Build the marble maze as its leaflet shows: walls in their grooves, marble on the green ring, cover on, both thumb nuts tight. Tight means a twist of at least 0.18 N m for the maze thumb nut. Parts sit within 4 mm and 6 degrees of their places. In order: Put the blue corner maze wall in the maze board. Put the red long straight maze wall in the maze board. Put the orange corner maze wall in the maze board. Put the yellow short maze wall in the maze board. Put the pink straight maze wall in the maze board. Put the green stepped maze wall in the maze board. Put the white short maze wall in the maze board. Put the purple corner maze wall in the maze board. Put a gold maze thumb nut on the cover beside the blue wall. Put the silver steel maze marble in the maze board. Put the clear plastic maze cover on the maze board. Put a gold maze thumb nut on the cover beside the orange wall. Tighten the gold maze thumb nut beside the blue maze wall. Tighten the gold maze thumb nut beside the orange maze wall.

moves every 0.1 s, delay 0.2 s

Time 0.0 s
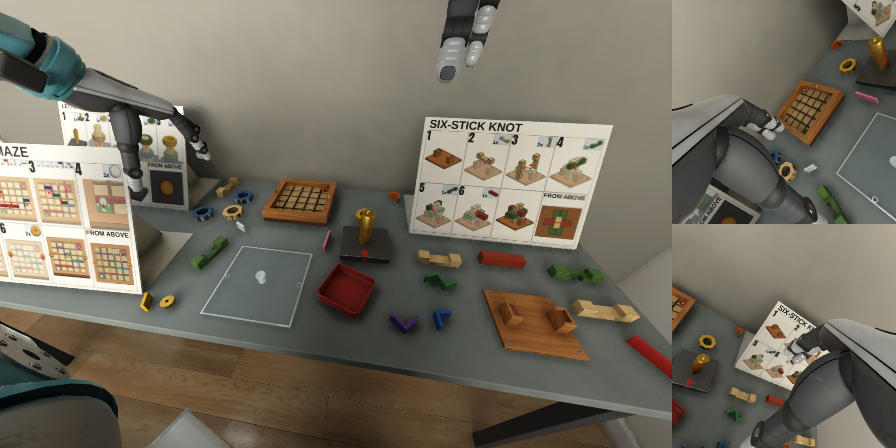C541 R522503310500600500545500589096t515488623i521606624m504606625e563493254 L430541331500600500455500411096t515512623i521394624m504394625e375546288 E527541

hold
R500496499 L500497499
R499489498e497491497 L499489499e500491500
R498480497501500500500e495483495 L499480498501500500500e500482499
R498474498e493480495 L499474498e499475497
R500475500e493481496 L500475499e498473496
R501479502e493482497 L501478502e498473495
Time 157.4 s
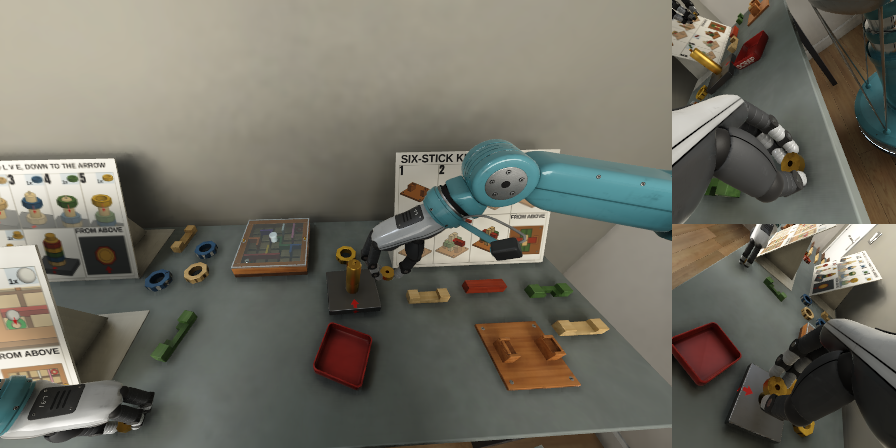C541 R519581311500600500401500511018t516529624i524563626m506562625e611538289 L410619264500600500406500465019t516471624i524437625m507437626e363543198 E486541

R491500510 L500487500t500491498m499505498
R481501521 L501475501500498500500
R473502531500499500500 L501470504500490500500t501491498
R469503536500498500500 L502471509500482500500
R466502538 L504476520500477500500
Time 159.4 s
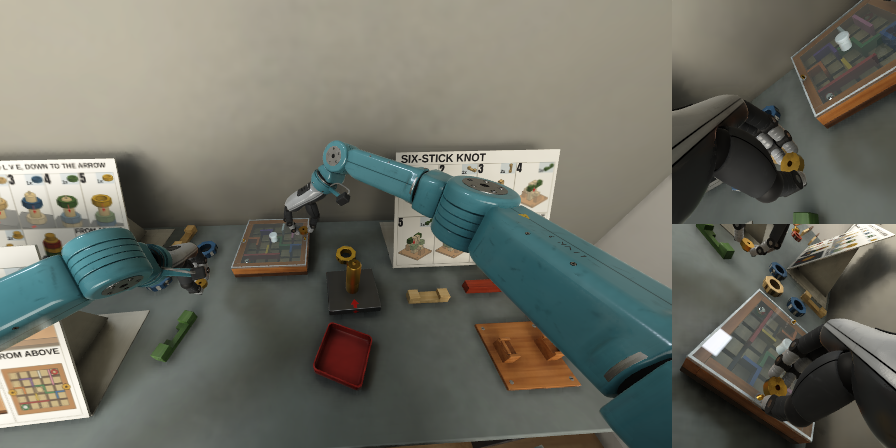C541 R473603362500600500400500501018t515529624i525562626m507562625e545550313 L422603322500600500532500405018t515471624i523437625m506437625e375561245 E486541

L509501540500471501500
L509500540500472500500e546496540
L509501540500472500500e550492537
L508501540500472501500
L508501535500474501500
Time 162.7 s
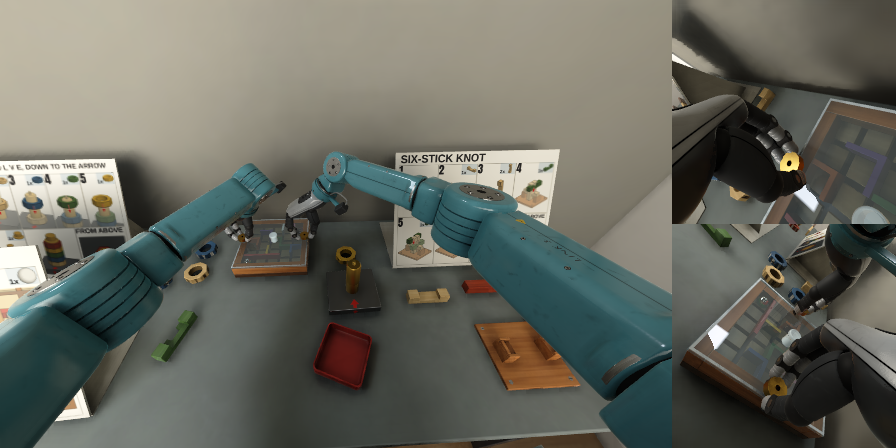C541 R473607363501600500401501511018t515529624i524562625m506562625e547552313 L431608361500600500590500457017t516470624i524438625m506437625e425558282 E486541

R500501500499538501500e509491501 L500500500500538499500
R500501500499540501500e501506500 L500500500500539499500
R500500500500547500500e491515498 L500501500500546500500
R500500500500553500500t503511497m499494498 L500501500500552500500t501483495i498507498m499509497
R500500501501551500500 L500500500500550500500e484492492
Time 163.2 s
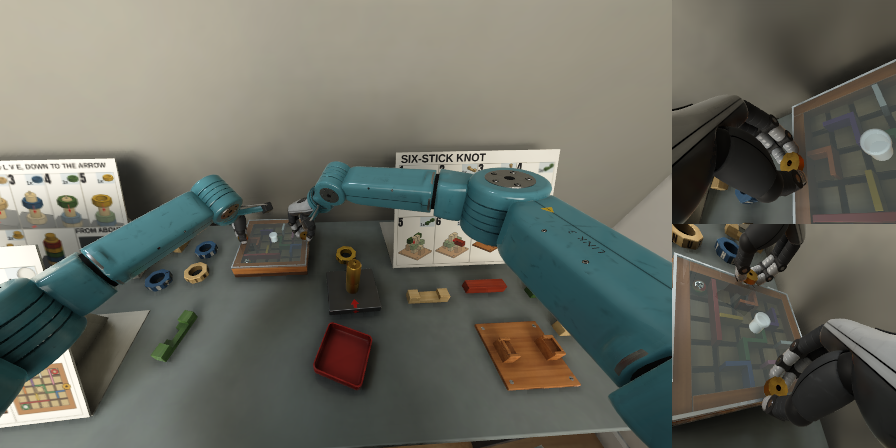C541 R474607362501600500430501571018t514529624i524562625m507563625e555548314 L431607360500600500541500409017t516470624i524438625m507437625e404561274 E486541

R500500500501547500500 L500500500500546500500
R501500500500545500500 L500500500500544500500t501484496i499507498
R500500500500544500500t502512497 L500501500500543500500t500485496m500508497
R500500500500541499500t501509498i499495499m500496499 L500501500500541500500t500486496i499506498
R500500499500528499500 L501500500500528500500m500507497
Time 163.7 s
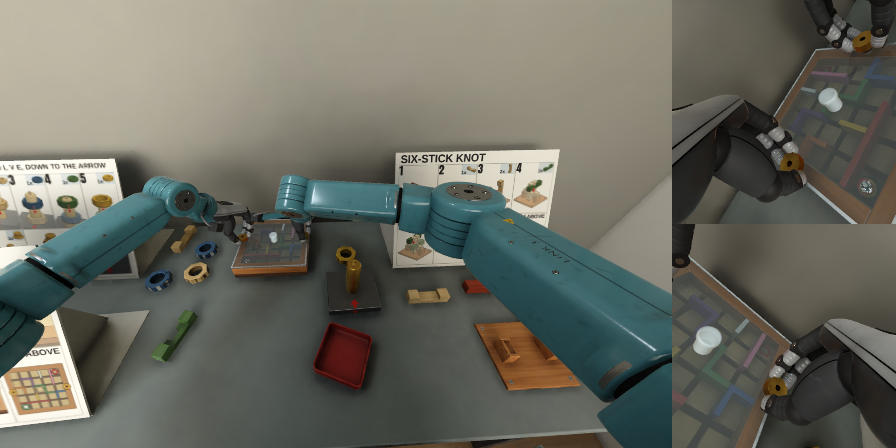C541 R473607363500600500511500599018t516529624i524562625m506562625e540552312 L431608360500600500457500410017t516470624i523438625m506437625e398559271 E486541

R501500499500512500500t501509498m500497499 L501500500500513500500t500487496i499505498
Rt501508498 Lt500488496
Rt501507498i500495498 Lm500506498
Rt501508498 Lt500486496m499507498
Rt501505499i500497499m500498499 Lt500491498i500503500m500504499
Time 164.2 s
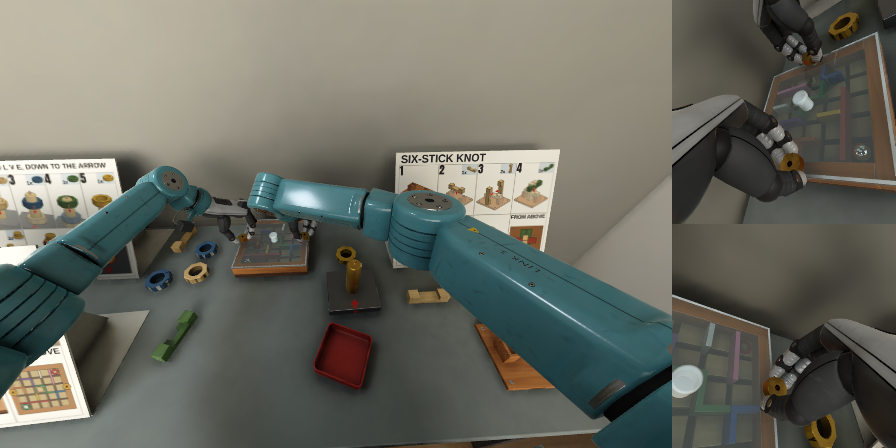C541 R474607363500600500550500587019t516529625i524563626m506562626e527553308 L431608360500600500424500435018t516470624i523438625m506438625e407557276 E486541

R500501500t500501500i499500500m500499500 L500500500500499500500t500499500i500501500m500501500
Rt500499500i499501500m500501500 Lt500501500i500499500m500499500
R500501500500499500500t500499500i499502500m500502500 Lt500501500i500498500m500498500
R500501500500492500500t500498500i500502500m500503500e508496505 L500500500500493500500t500502500i500498500m500498500
R500500500500477500500t500497500i500503500m500503500 L499500500500477500500t500502500i500497500m500497500
R500499500500463500500t500494500i500507500m500507500 L500500499500463500500t500505500i500495500m500494500
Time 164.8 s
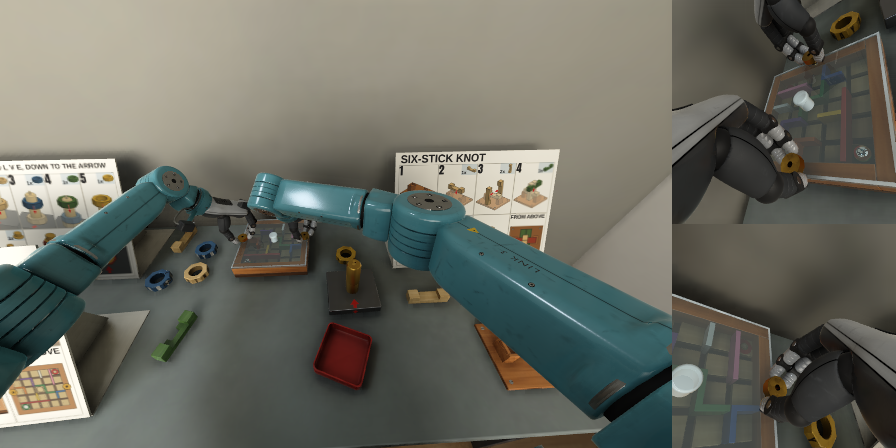C541 R474608363500600500549500587022t516527625i524564625m506563626e527553308 L431608361500600500425500434021t515473624i524437625m506436626e407557276 E486541

R500499500500457500500t500496500i500506500 L501500499500457500500t500504500i500495500
R500500500500456500500 L501500500500456499500i500496500
R500500501499456500500i500501500 L501500501501455499500
R501500500499452500500e533497503 L500500500500452500500
R501500500499449501500t500501500e527493502 L500500500500449500500
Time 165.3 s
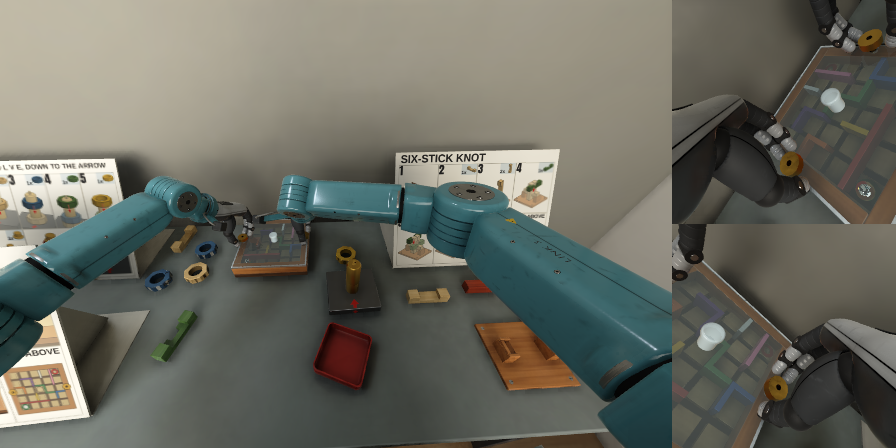C541 R473608363501600500497500600033t516522625i524571625m506570626e545552313 L431608360499600499469499405031t515477624i524431625m506430626e397559270 E486541

R500499501500452501500 L500499501501452500500
R500499502500457501500 L500500501500457500500
R499500501500460501500 L500500500499460500500
R500499501500461501500 L501500500499460500500
R500499501500460500500 L500500500500459501500
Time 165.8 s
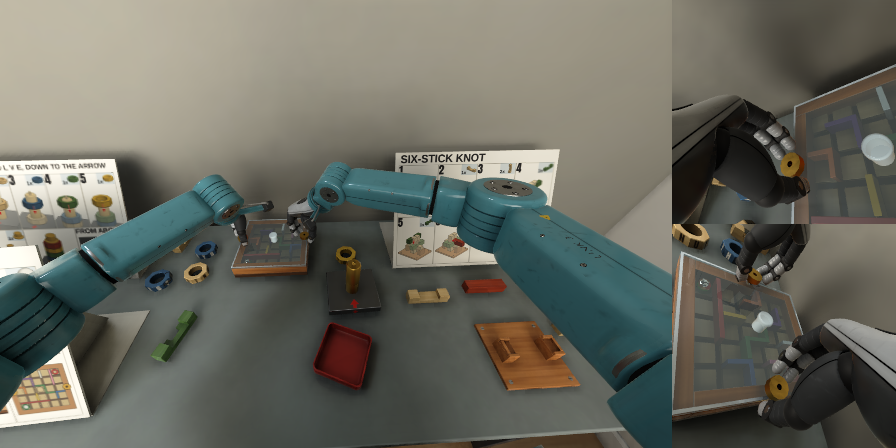C541 R474608362501600500418501558033t516523625i524571625m506571626e555551314 L431608361500600500557500418033t515477624i524430625m506430626e408560276 E486541

R500500500500465501500 L500500499500465501500
R499501499500480501500 L501500498499480500500
hold
R500499500
L500501500
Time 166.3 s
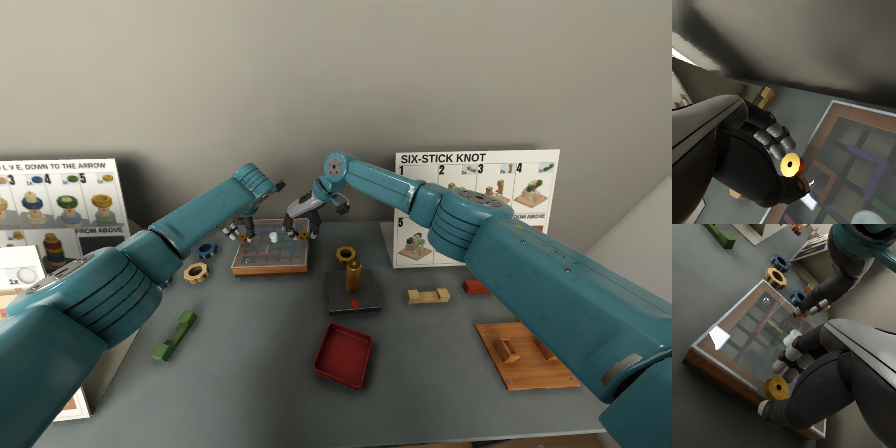C541 R473608362499600500400499502033t516523625i524571625m506571626e545555312 L431607361500600500594500465033t515477624i524430625m506430626e428557283 E486541

hold
Rt499503500i500498500m501497500 Lt500497500i500501500m500502500
Rt499506500i500495500m501494500 L500500500t500494500i500504500m500506500
Ri500495500 Lt500494500
Rt500506500i500495500m500494500 L500500500500501500500t500495500i500504500m500506500
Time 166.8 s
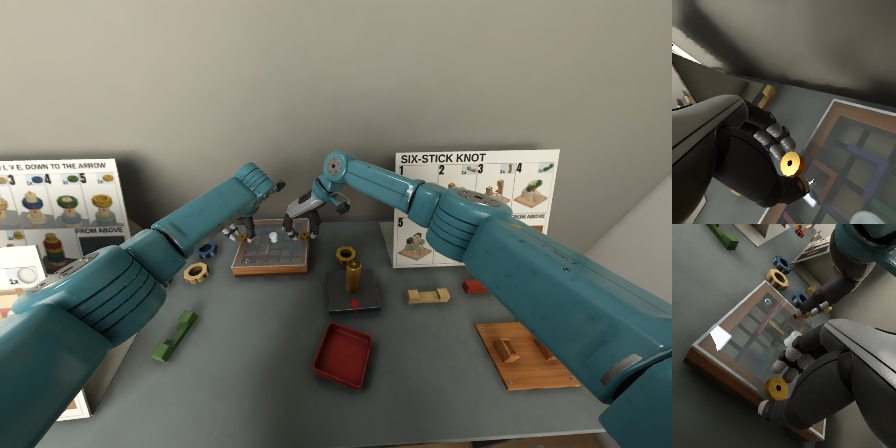C541 R474608363500600500400500501032t516524625i524571625m506571626e544555312 L431608360500600500594500466032t515477624i524430625m506430626e429556283 E486541

R500500500500501500500t500505500i500495500m500495500 Lt500495500i500504500m500504500
Rt500504499i500498500m500498499 Li500504500
Rt501511496i499496498m499495497 L500500500500501500500t500499499i500501500m500502499
R500501500500501500500t502516495i499495498m499493496 Lt500493498i499502499m500505498
R500500500500502500500t501514495 L500500500500502500500t501487496i499505498m500507497
